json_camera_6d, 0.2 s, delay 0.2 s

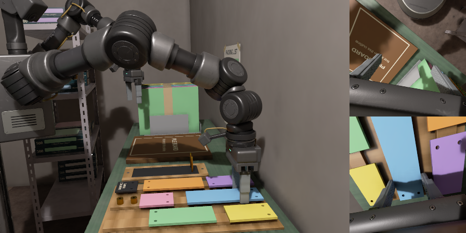R 160 182 686, 4 98 19, -5 -19 98, 58. L -170 -73 1181, 4 98 20, -45 -16 88, 110. Base. Camera 349, -4 -98 -20
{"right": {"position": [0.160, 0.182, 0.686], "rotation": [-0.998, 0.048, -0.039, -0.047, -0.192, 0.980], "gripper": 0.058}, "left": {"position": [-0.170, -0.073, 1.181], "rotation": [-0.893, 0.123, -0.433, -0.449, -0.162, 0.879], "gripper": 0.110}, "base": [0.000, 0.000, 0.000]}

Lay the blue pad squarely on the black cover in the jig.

{"right": {"position": [0.159, 0.175, 0.684], "rotation": [-0.998, 0.049, -0.040, -0.048, -0.192, 0.980], "gripper": 0.047}, "left": {"position": [-0.170, -0.073, 1.181], "rotation": [-0.893, 0.123, -0.433, -0.449, -0.161, 0.879], "gripper": 0.110}, "base": [0.000, 0.000, 0.000]}
